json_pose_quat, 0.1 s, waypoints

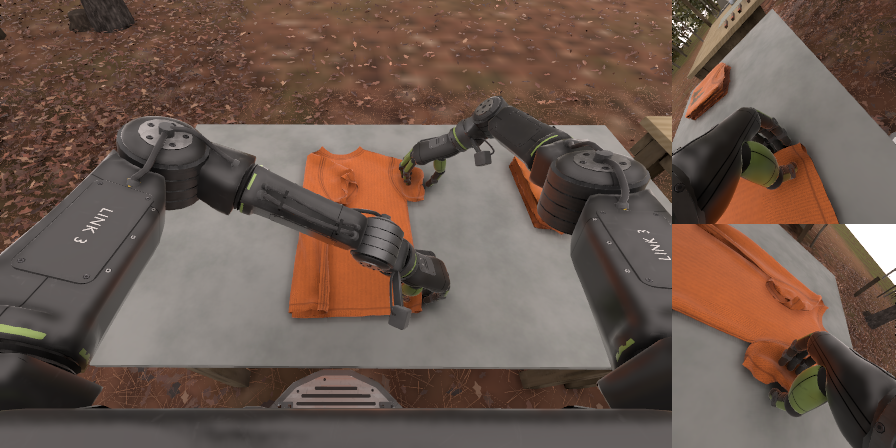R 621 -219 16, -1 1 -100, 20 98 0, 36, tips 15 23 124, 21 73 125, 4 74 124, -13 73 121, -28 75 110. L 307 -163 15, 1 1 -100, -7 100 1, 25, tips 15 -27 124, 21 -67 125, 4 -68 125, -12 -66 122, -28 -69 109. Base. Head 0 55. Camera 95 -1 573, 57 0 -82, 0 -100 0
{"right": {"position": [0.621, -0.219, 0.016], "rotation": [0.003, -0.102, -0.995, -0.003], "gripper": 0.036, "thumb": [0.015, 0.023, 0.124], "index": [0.021, 0.073, 0.125], "middle": [0.004, 0.074, 0.124], "ring": [-0.013, 0.073, 0.121], "little": [-0.028, 0.075, 0.110]}, "left": {"position": [0.307, -0.163, 0.015], "rotation": [0.003, -0.037, 0.999, 0.006], "gripper": 0.025, "thumb": [0.015, -0.027, 0.124], "index": [0.021, -0.067, 0.125], "middle": [0.004, -0.068, 0.125], "ring": [-0.012, -0.066, 0.122], "little": [-0.028, -0.069, 0.109]}, "base": [0.000, 0.000, 0.000], "head": [0.000, 0.958]}

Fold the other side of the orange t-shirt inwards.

{"right": {"position": [0.621, -0.220, 0.015], "rotation": [0.004, -0.103, -0.995, -0.005], "gripper": 0.028, "thumb": [0.015, 0.032, 0.122], "index": [0.021, 0.069, 0.124], "middle": [0.004, 0.072, 0.125], "ring": [-0.013, 0.070, 0.122], "little": [-0.028, 0.072, 0.110]}, "left": {"position": [0.307, -0.163, 0.014], "rotation": [0.003, -0.039, 0.999, 0.004], "gripper": 0.019, "thumb": [0.016, -0.035, 0.122], "index": [0.021, -0.064, 0.124], "middle": [0.004, -0.066, 0.124], "ring": [-0.012, -0.062, 0.122], "little": [-0.028, -0.065, 0.109]}, "head": [0.001, 0.954]}
